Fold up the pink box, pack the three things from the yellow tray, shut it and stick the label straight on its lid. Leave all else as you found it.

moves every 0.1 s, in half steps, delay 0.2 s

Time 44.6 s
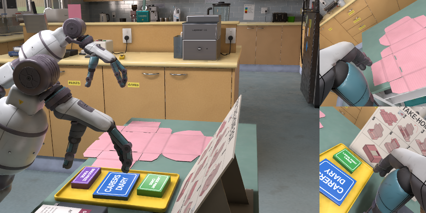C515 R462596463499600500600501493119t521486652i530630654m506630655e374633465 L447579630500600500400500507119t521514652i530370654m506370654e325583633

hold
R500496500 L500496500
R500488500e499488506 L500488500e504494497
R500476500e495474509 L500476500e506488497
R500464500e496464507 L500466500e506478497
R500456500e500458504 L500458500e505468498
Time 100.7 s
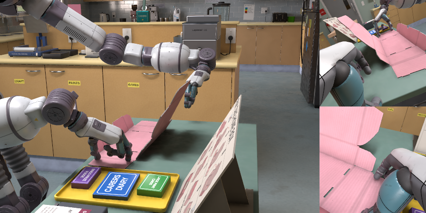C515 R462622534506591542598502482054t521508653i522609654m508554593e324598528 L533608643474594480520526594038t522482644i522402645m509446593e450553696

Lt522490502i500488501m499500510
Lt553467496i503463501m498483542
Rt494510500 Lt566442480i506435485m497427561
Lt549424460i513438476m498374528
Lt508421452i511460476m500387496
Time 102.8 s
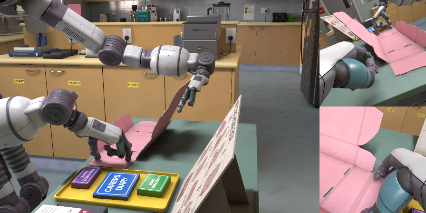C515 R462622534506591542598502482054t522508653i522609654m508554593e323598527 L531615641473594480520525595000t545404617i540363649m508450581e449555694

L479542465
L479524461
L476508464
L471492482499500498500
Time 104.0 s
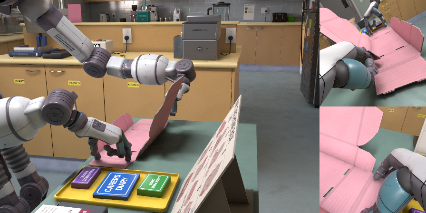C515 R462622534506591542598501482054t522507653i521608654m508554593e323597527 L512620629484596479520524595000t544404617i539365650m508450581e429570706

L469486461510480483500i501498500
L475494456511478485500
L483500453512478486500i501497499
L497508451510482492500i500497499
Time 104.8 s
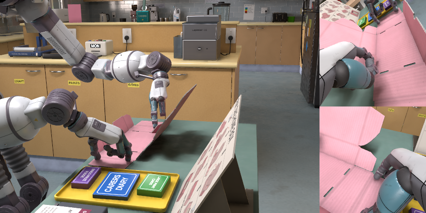C515 R462622534506591542598501482054t522508653i521609654m508554593e323597527 L503616614508599493498507600000t544404617i541363650m508450581e415576711

L518450553489518509500i499500500
L525440544492516512500i499502500
L520442542494514511500
L482476551492512501500i500501500
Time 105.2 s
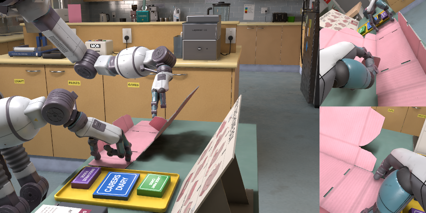C515 R462621534507591542598501482054t522508653i521608655m508554593e323597527 L504608623502599485508514599000t544404617i541362649m508450581e418572716

L444514567490510491500
Ri498500499 L423532576488510488500
Rt495513500i498500499 L425530575488510486500
L425532570488510486500
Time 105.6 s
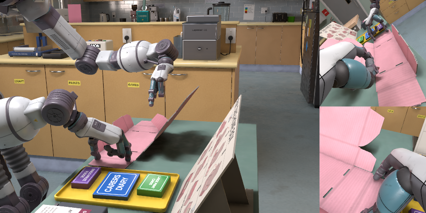C515 R462621533507591542598501482054t523506653i522607655m508554593e323597528 L502601632499598480516520597000t544404617i540364649m508450581e414569724

L430538566488510488500
Rt495512500 L448554552492508490500
L468572533494506496500
L487578505
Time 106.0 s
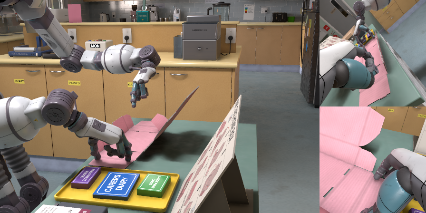C515 R462622534506591542598501482054t522507653i521608654m508554593e323597527 L484608649510595470526527593000t544404617i540364649m508450581e392568739

L498570484
L499544461
L501516452
L522494458503500503500
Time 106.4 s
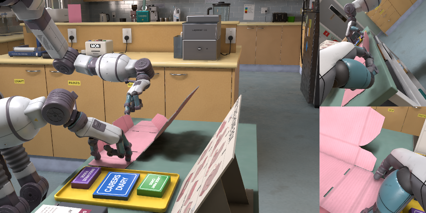C515 R462622534506591542598501482054t522508653i521609654m508554593e323597527 L479621653511593466530529591000t544404617i540364649m508450581e385571738

L538486471504500505500
L529490486
hold
Ri498498500
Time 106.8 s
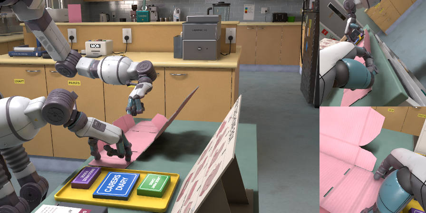C515 R462622534506591542598501482054t522508653i521609654m508554593e323597527 L481623645510594468529528591000t544404617i540364649m508450581e390574733

Li500500501
hold
hold
L514498488500498504500i499500500
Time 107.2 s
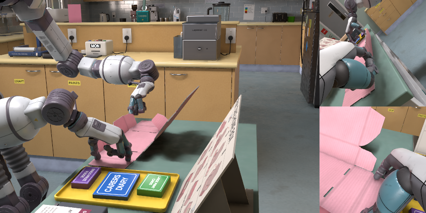C515 R462622534506591542598501482054t522508653i521609654m508554593e323597527 L483623644509594468529528592000t544404617i540364649m508450581e392574732

L528490469502498510500i499499499
L535484453506500515500
L530482446512502514500i499499499
L517482443519504514500i499500500
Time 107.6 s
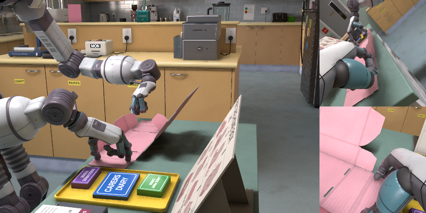C515 R462621534506591542598501482054t522508653i521609654m508554593e323597527 L485622642508595468528529592000t544404617i540364650m508450581e395574730

Ri499498501 L508484440525508513500i499500500
Rt495512499 L497488441528510514500
L487492443527512513500i500498499
Ri499498500 L475500452523510508500
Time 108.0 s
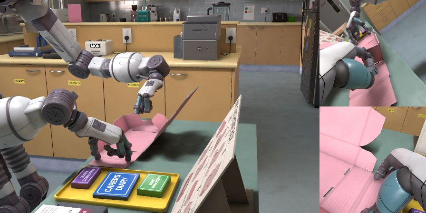C515 R462621534506591542598501482054t522508653i521608654m508554593e323597527 L488617630496598481529519594000t544404617i540365650m508450581e409573722

L465506463516508502500
Rt494513500 L481502486504502500500i501498499
L518490518491496499500
L542474539485492500500
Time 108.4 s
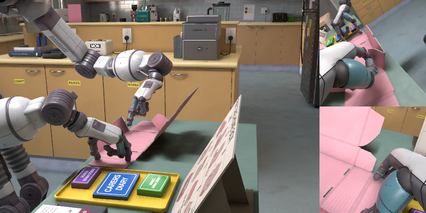C515 R462622534507591542598501482054t522507653i522608655m508554593e323597528 L483617621490599498535505594000t544404617i539364650m508450581e418572715

L541460546484492498500
L529446544485492495500i500500501
L520436544487494495500i500501501
L515448531488488503500
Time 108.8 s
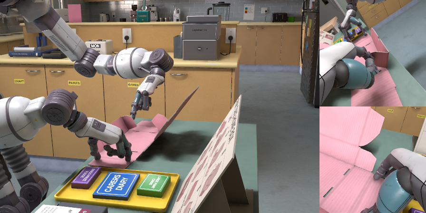C515 R462622534507591542598501482054t522507653i522608655m508554593e323597528 L488611627491599490531513594000t544404617i540363649m508450581e416571720

Rt494513500 L513474510491478515500
L512498497492472523500
Rt494513500i498498499 L513500495493470525500
L513500495493470525500
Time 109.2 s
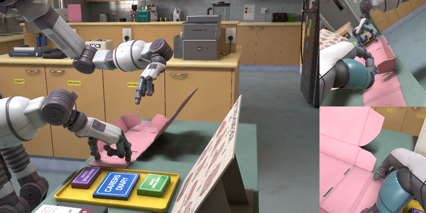C515 R462622534507591542598501482054t522507653i521608655m508554593e323597528 L491600633491598480521521595000t544404617i540364650m508450581e413569725

L510498494493470525500
L509500496493470525500
L509500496493470525500
L509502496493470525500
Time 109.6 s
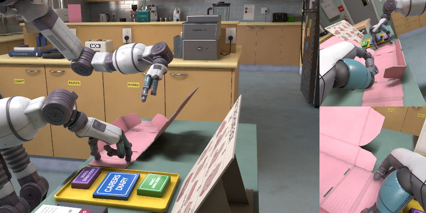C515 R462622534506591542598501482054t522507653i521609654m508554593e323597527 L492599632479593471495528596000t544404617i540364650m508450581e410571725

L509500496492470523500
Ri499497501 L507500497492470523500
L507500497493470525500
L510500498493470525500
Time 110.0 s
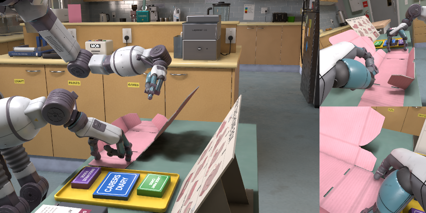C515 R462622534506591542598502482054t522507653i521609654m508554593e323597527 L493598631470587460468530590000t544404617i540364650m508450581e405573725

L509500496492470523500
Ri498497500 L507502497492470523500
L507502497493470525500
L507502497493470525500
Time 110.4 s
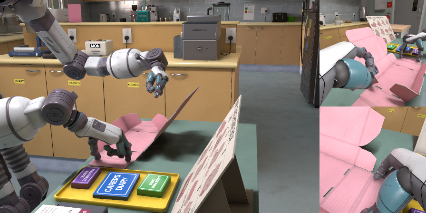C515 R462621534507591542598501482054t522508653i521608655m508554593e323597528 L494597630465578448444527578000t544404617i540364650m508450581e400575726

L507502497493470525500
L506504498493470525500
L508502499492470523500
L508504499492470523500
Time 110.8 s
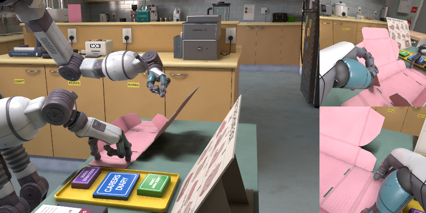C515 R462621534507591542598501482054t522507653i521608655m508554593e323597527 L495596630465569437424518562000t544404617i540364650m508450581e393577727

L508506499493470525500
Ri499497500 L509520507494474522500
Rt494514500 L513540521494478518500
L511540521496486512500
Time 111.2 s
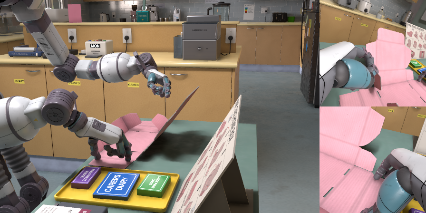C515 R462621534507591542598501482054t522507653i521608655m508554593e323597527 L496596629469559425410506543000t544404617i540364650m508450581e387579728

L508522510500494504500
hold
hold
Rt494513500
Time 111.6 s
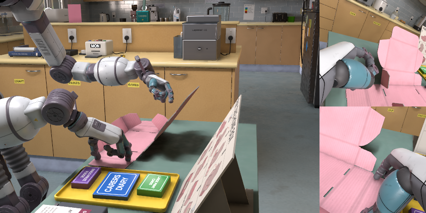C515 R462621534506591542598501482054t522508653i521608655m508554593e323597527 L497602633472554420405499533000t544404617i540364650m508450581e383580727

hold
Lt500500501
Rt493513500i498496500 Lt501513515i498495497m500499507
Lt499552537i495487491m499486536
Lt492603532i492482486m499448557
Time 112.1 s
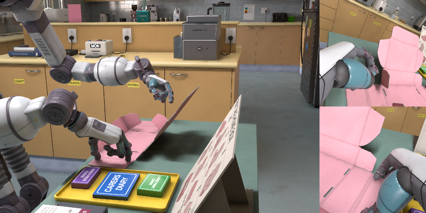C515 R462621534506591542598501482054t522508654i521608655m508554593e323597527 L497602633472554421405500533000t544404617i540364650m508450581e383580727

Lt480618505i492482485m500407547
Rt494512499i499496500 Lt481589484i494487488m501403516
Lt486550477m497437494
Lt495520485m498474491
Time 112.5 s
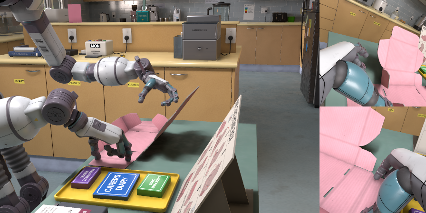C515 R462621534506591542598502482054t522508654i521608655m508554593e323597527 L497602633472554421406500533097t537493655i533347637m509406638e383580727

Lt496509491m499492496
Lt501504496
Lt498501497m500498499
L505506496t496500498
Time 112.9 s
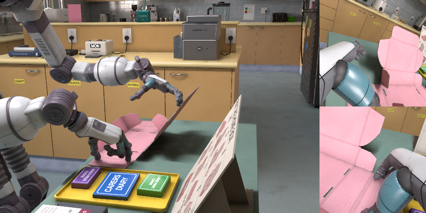C515 R462622534507591542598501482054t522507653i521608654m508554593e323598527 L497602633472554421406500533119t524545633i530340630m506341632e383580727

L505526476500506500500t497500499
Ri499496501 L505552455500514500500
Rt494512500 L505566444500518500500
L507564443500518500500
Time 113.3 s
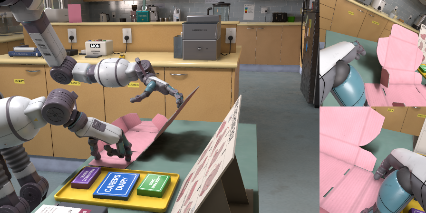C515 R462622534506591542598501482054t522508653i521609654m508554593e323597528 L497605630470554422407500536119t521545630i530340630m506340632e384581726

L503552445503516501500
Ri499497500 L497538447503512501500
L492524449502508499500
L488516451500506500500
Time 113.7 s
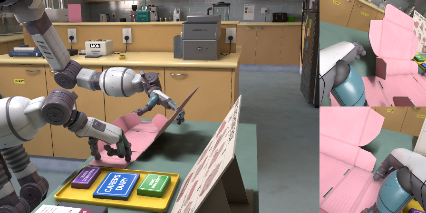C515 R462621534507591541598501482054t522507653i521607655m508554593e323598528 L497617618460554426412500547119t522545630i530340630m506340632e391585715

L484510457
Ri499497499 L480510467
L473508483
L471504497500498500500
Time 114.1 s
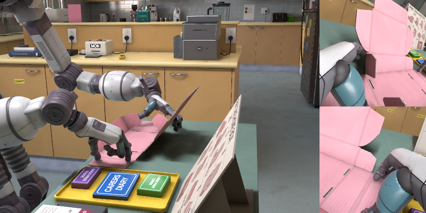C515 R462621534507591542598501482054t522507653i521608655m508554593e323598528 L494619610457554428414500551119t522545630i529340630m506340632e393587710

Ri499497500 L470502500500492500500i501501501
L471502493500486500500
L476502484500478500500
L486502478500472500500t500498501m500501501
